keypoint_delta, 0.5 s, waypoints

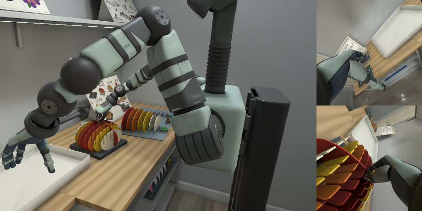R -294 473 1108, -30 95 9, -60 -11 -79, 0, tips 13 34 105, 14 44 106, 5 38 53, -8 36 47. L -279 309 453, 0 100 0, 96 0 -27, 81, tips 13 10 103, 18 -89 104, 3 -89 105, -11 -90 102. Base. Camera 607, 1 31 95, 100 -4 0

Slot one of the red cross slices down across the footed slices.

R499503501503502499503502499t504509497i501491497m500500500r500500500 L500500500 B500500500
